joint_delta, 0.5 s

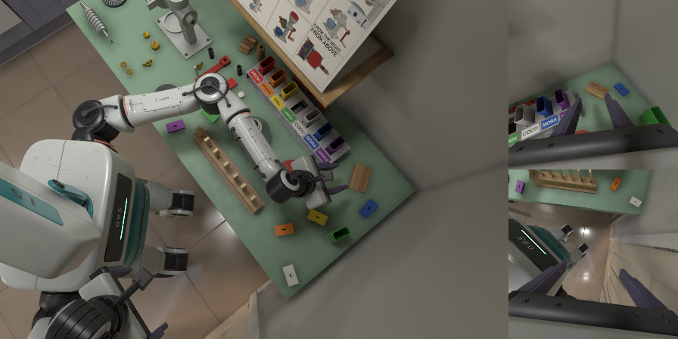R joints -10 142 64 107 154 -103 21, 250 -170 328, 0 0 -100, 64 -77 0, 128. L joints 95 19 -87 75 49 -86 78, 702 161 135, 66 28 -70, 39 -92 0, 56. Torso joints 291. Camera 474 -51 1063, -1 23 -97, 100 6 0

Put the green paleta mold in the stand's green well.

R500499500501500502500500 L507278508245523544434500
